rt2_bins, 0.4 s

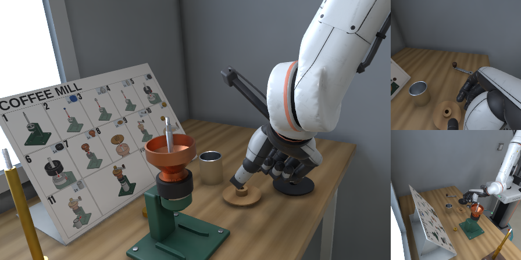R 528 83 847, 54 5 -84, -2 -100 -8, 24, tips 23 35 155, 24 98 157, 9 62 106, -14 57 94, -30 55 85. Base. Camera 230 577 1168, 62 -70 -35, -77 -64 -8

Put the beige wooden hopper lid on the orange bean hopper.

0 126 120 116 116 126 111 209 128 128 128 128 128 128 128 128 128 128 128 128 128 128 128 128 128 128
